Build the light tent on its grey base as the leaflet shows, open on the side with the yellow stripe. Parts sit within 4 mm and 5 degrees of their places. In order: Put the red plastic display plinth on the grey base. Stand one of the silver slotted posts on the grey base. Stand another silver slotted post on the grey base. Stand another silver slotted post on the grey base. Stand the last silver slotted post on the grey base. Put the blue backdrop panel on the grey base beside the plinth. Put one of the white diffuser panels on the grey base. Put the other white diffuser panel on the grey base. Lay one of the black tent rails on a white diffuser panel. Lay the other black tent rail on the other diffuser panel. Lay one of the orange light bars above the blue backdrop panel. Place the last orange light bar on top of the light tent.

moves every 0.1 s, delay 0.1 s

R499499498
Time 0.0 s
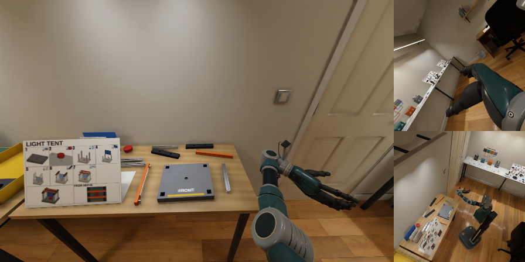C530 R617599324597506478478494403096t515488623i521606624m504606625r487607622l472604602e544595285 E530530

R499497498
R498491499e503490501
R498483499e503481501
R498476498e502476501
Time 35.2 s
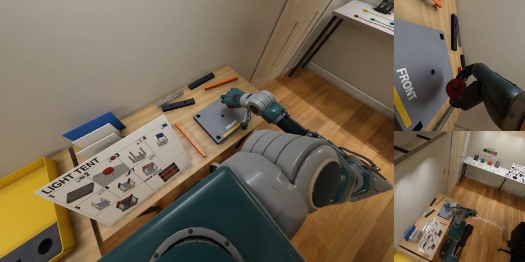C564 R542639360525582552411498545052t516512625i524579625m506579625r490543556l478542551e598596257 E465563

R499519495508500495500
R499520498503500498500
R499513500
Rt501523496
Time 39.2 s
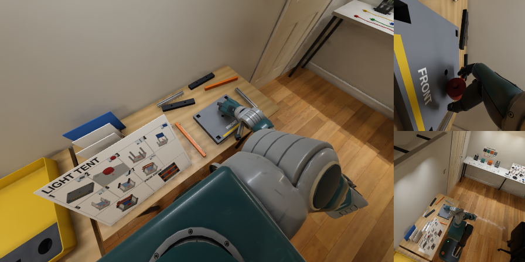C564 R541648358531571564410500544080t515499625i524594626m506594625r490540566l479539560e592604249 E465563

R499465501496500502500
R500474501491500505500
R500487502486500507500
R501495503483500507500e514476528
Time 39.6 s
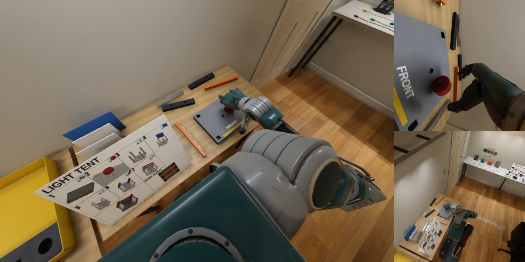C564 R541636359528576559410499544080t515499625i524594626m506594625r490540566l479539560e598597255 E465563

R500496503482500507500e507486525
R500496502482500508500e502493521
R500496502483500508500e502492521
R501496503483500508500
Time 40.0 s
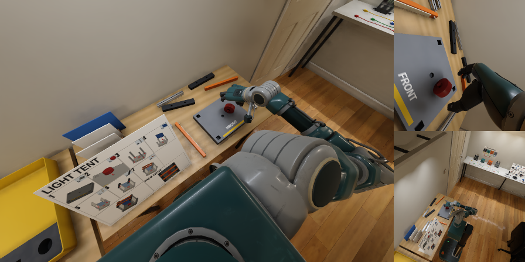C564 R541635359520589541410500544080t515499625i524594626m506594625r490540566l479539560e601590265 E465563

R501496503483500508500
R500496503483500508500
R500497502483499508500
R501498502483499508500
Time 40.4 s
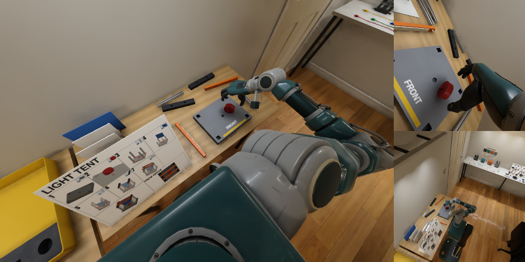C564 R542634359507599515410500544080t515499625i524594626m506594625r490540566l479539560e602586274 E465563

R501498503483500507500
R501497503483500507500
R501497503483500508500
R501498502483500508500
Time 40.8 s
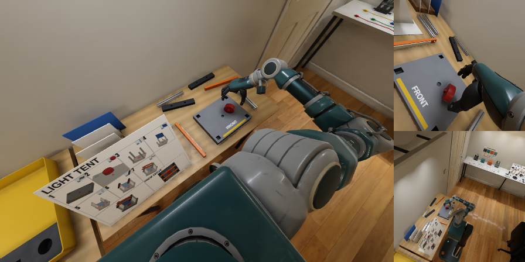C564 R542633360495599490410500543080t515499625i524594626m506594625r490540566l479539560e601583283 E465563

R501498502483500508500
R501498502483500508500
R501498502483500507500e492490525
R501499502483500507500
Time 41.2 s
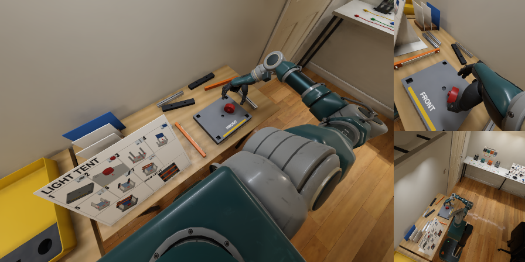C564 R542632360483592466410500543080t515499625i524594626m506594625r490540566l479539560e599580292 E465563

R502499502483500508500
R502499502483500508500
R502499502484500507500
R502507501485500507500
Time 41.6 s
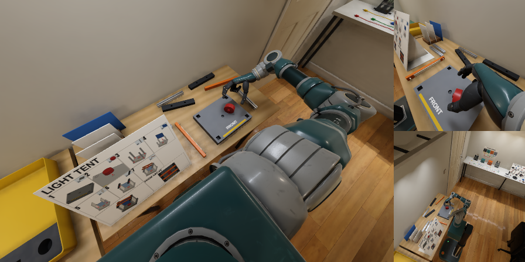C564 R542632360473578444410500543080t515499625i524594626m506594625r490540566l479539560e594578301 E465563

R501515500487500506500e478519517
R499519499492499503500e481516513
R499518498e487512507
R499512497500500500500
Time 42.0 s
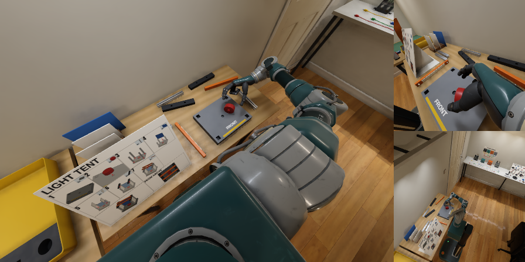C564 R542636361467564431410500543080t515499625i524594626m506594625r490540566l479539560e587584308 E465563

R500504498
hold
hold
hold
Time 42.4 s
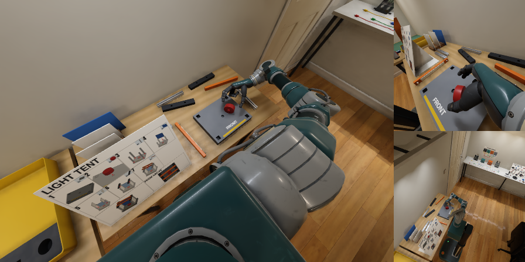C564 R542640361467564431410500543080t515499625i524594626m506594625r490540566l479539560e585586308 E465563

hold
R500499497
hold
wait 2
R500506498
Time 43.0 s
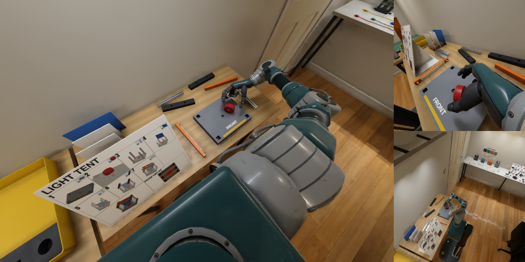C564 R542640361467564431410500543080t515499625i524594626m506594625r490540566l479539560e586586308 E465563

R501513498
R500518498
R500518498
R499517498
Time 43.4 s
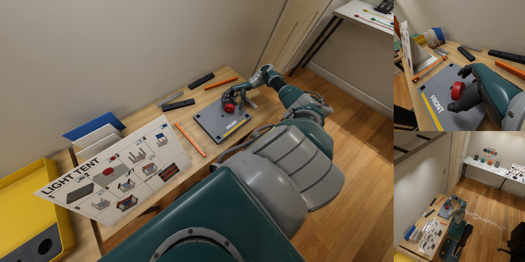C564 R543644361467564431410500543080t515499625i524594626m506594625r490540566l479539560e583589309 E465563

R500514498
R500508498
hold
hold
